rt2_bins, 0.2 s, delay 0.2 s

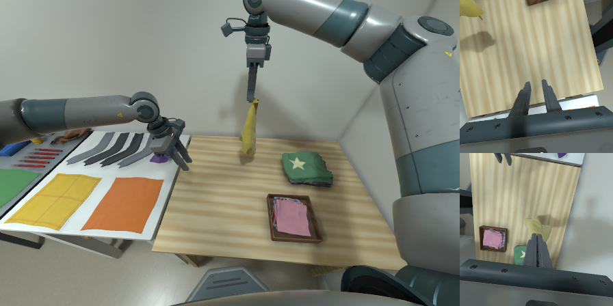R 656 -143 392, 1 0 -100, 98 -18 1, 1. L 539 119 182, -4 -26 -97, -96 26 -3, 28. Base. Camera 136 -8 659, 68 -8 -73, -11 -99 0

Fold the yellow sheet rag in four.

0 127 129 129 128 128 128 250 128 128 128 128 128 128 199 128 128 128
